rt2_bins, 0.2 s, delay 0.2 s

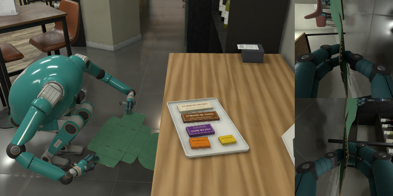R 367 -262 280, 42 89 -18, 2 19 98, 0, tips 0 -7 142, 12 9 146, -12 7 145. L 463 253 279, 10 -98 -19, 4 19 -98, 0, tips 0 6 142, 12 -10 146, -12 -7 145. Base. Camera 912 -1557 1487, -14 85 -50, 99 15 -3

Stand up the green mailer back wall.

0 128 128 128 128 128 128 255 128 128 128 128 127 127 128 129 129 128 128 128 128 128 128 255 128 128 128 128 128 128 128 128 128 91 115 130
